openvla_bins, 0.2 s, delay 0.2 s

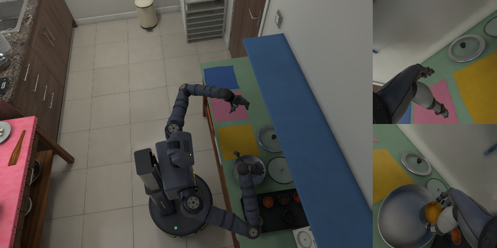R 401 282 1514, 6 50 86, 91 -38 16, 37, tips 15 11 124, 15 81 125, 6 45 63, -10 42 56, -22 42 51. L 350 -94 1687, 6 50 86, -97 23 -7, 96, tips 15 12 123, 21 -106 124, 4 -106 125, -13 -107 122, -28 -104 102. Base. Camera 2378, -6 -50 -86

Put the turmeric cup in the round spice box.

126 128 139 128 128 128 59 128 128 128 128 128 128 128 128 128 128 128 128 128 128 128 127 123 130 128 128 128 255 128 128 128 128 128 128 128 128 128 128 128 128 128 128 128 128 128 128
